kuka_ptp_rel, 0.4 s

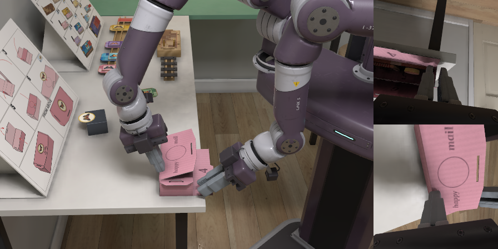R joints 9 44 14 91 12 48 -70, 431 -212 60, -25 20 -95, -74 58 32, 0. L joints -46 35 43 106 6 -53 1, 376 -114 28, 58 -48 -66, 64 77 0, 13. Torso joints 674. Base. Camera 874 397 726, -53 -61 -59, -76 65 1

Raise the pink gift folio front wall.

R: PTP_REL {A1 0.00, A2 0.07, A3 -0.03, A4 -0.09, A5 -0.01, A6 0.06, A7 0.02}
R: GRIP(0.3)
L: PTP_REL {A1 -2.08, A2 1.82, A3 3.20, A4 1.06, A5 -8.46, A6 -2.10, A7 -1.24}
